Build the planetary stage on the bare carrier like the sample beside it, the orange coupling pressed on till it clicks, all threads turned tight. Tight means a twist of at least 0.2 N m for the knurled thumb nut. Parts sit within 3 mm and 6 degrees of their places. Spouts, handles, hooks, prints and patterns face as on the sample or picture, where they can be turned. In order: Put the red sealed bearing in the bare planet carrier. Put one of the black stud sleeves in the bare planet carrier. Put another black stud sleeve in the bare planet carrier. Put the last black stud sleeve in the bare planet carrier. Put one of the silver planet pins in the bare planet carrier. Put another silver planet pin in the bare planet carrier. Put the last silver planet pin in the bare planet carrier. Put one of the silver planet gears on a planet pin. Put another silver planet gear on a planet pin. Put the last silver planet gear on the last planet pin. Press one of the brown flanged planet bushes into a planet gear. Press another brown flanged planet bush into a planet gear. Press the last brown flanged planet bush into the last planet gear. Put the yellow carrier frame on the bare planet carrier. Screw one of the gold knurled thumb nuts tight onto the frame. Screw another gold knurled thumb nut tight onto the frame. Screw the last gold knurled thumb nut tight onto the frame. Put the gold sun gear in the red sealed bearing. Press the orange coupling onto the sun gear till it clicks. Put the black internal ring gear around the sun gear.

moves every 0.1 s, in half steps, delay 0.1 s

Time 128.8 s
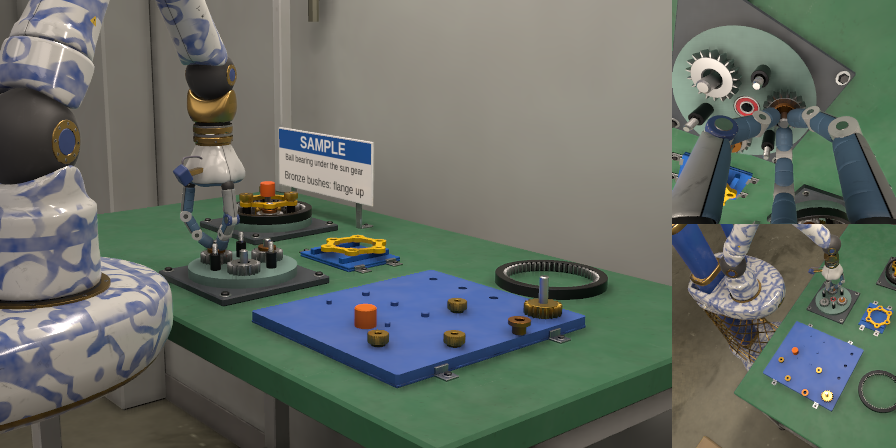C512 R452582606501600500440501580010t500487646i510506645m488507646e431460553

R498502498t500508496i492495496m511493494
R500482496t500505497i495496497m508495495
R505456493t500496499i504502500m499501498
R532448474t500486501i512506501m488507501
R565464450t500483502i516509503m484509503
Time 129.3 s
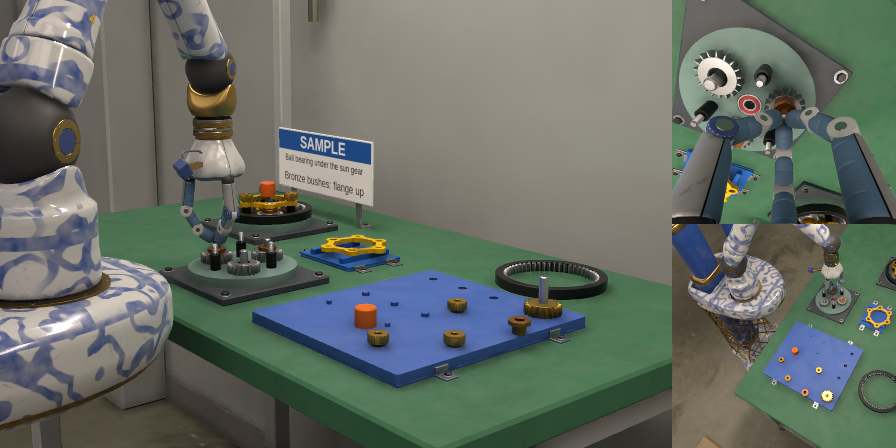C512 R453578605501600500440501580004t500489644i509505644m492505643e430459551

R587480434i511506502
R592488429m494503501
R592494427
R594496427
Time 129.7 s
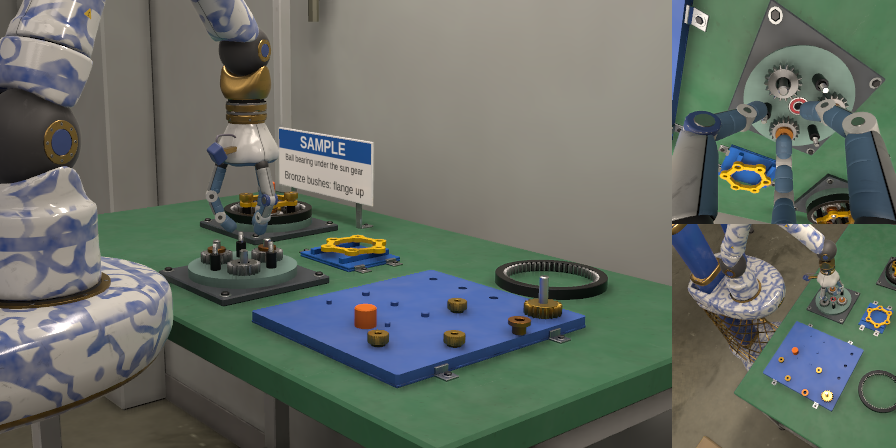C512 R468572593501600500440500580038t500472646i523513647m477513646e435455542

R594498429
R594500429
R594500429
R594500429
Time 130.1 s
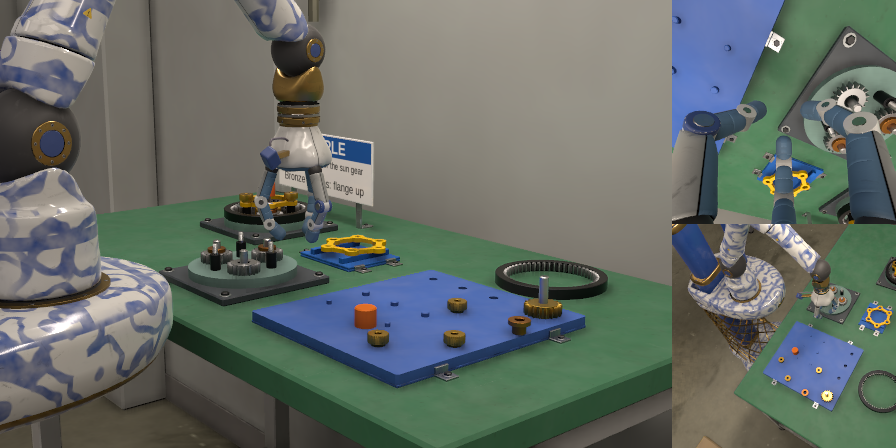C512 R488572578500600500440500580039t500472646i524514647m476514647e442456537

R592502429
R592504429e544516489
R594504429
R594506427
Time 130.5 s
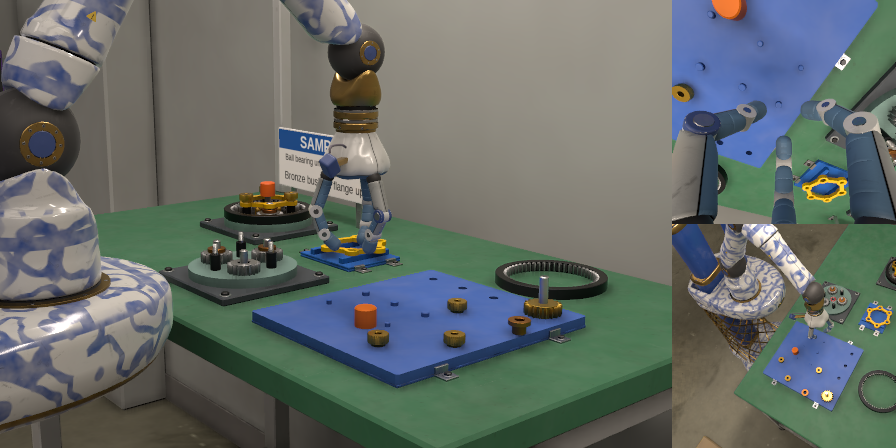C512 R507572563500600500440500580040t500472646i524514647m476514647e451459533

R594506427
R592508429
R592510429
R592512429
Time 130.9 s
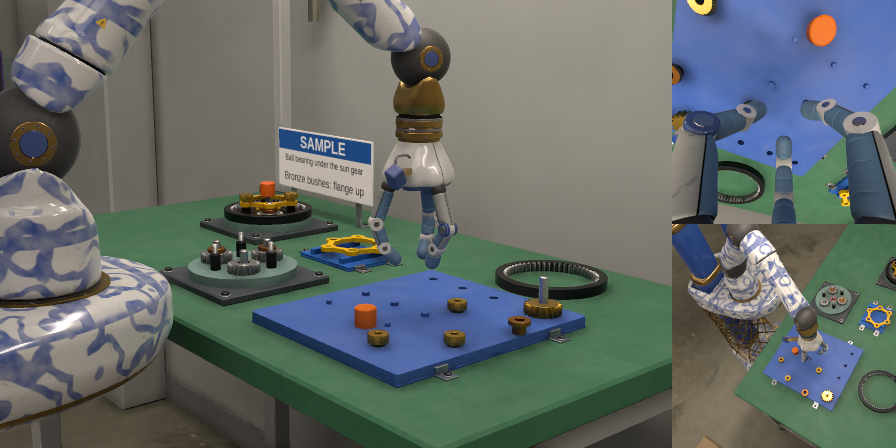C512 R527574548500600500440500580040t500472646i524514647m476514647e462464529

R594512429
R591516431
R578522439
R560526453
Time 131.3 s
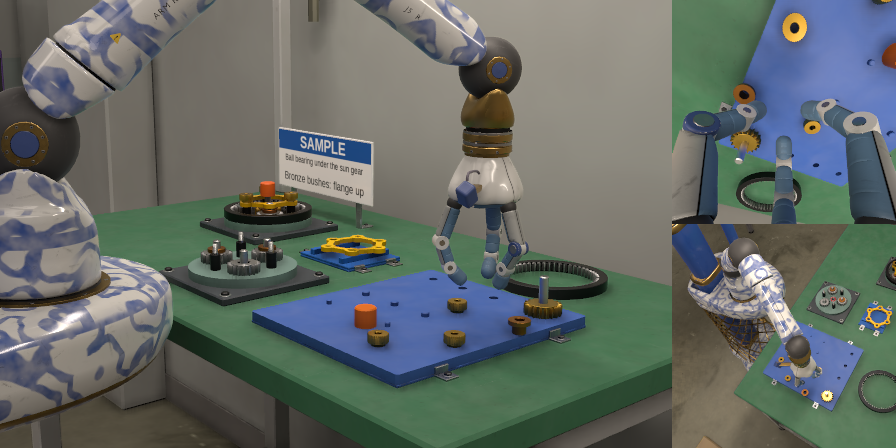C512 R548577531500600499440500580040t500472646i524514647m476514647e478477522

R535520474
R513510492
hold
hold
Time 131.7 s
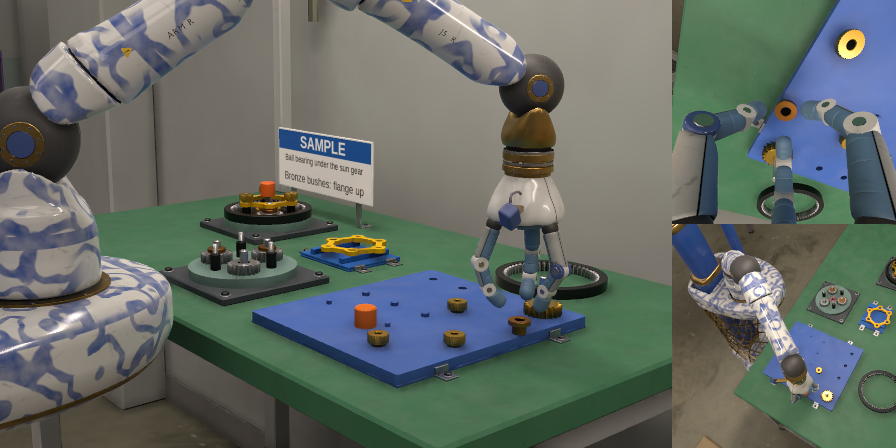C512 R554580526500600499440501580040t500472646i524514647m476514647e481481520

hold
hold
R501518504
R501534508
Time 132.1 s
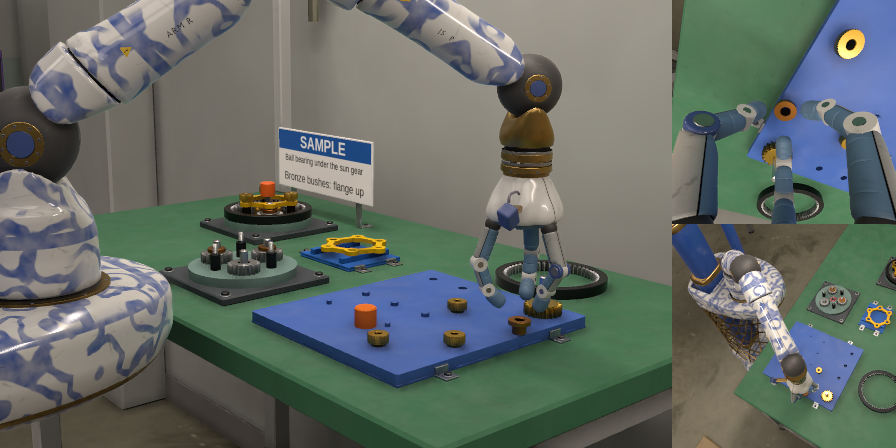C512 R554580527501600499440501580040t500472646i524514647m476514647e481481521

R501538508e511518511
R500530504e507514509
R500516500e504508502
Re500502500
